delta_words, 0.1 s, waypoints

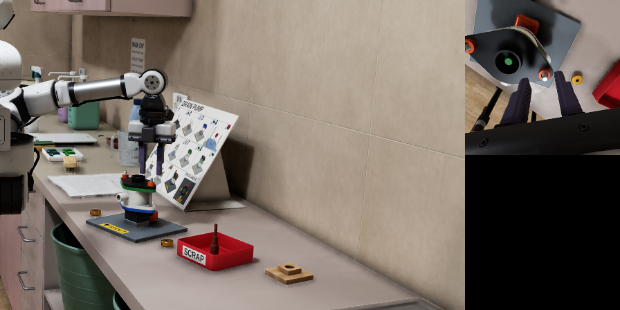R -186 355 1699, 0 100 0, 99 0 -15, 32. Base. Camera 1434, 1 18 98, 100 -6 0

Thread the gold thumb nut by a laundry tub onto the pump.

R left 33 up 9 away 27 ccw 6 open 11 B500500500
